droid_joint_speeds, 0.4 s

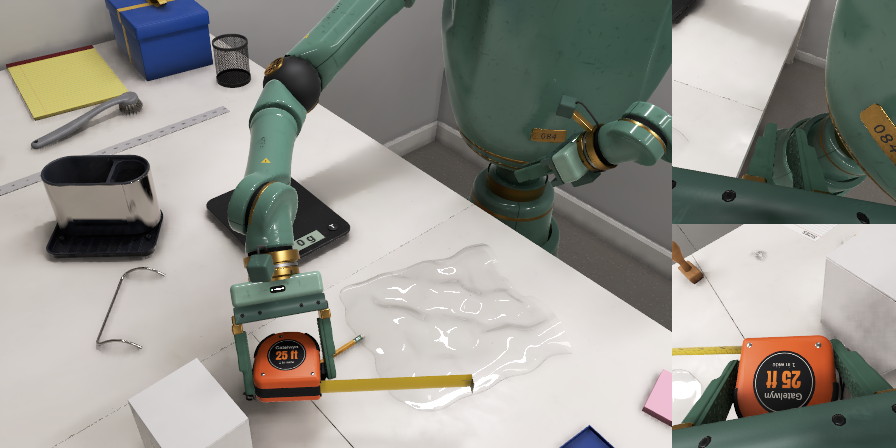R joints 47 42 -35 65 -128 52 -32, 667 -376 70, 69 25 -68, 33 -94 0, 88. L joints 43 26 -68 120 107 -88 157, 227 -41 91, -44 -59 -68, -80 61 0, 16. Torso joints 376. Camera 1116 -276 705, -76 -8 -65, -11 99 1

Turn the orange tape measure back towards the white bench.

[0.16, -0.38, -0.02, -0.67, 0.16, -0.23, -0.34, 0.28, 0.00, 0.00, 0.00, 0.00, 0.00, 0.00, 0.00, 0.85, 0.000]
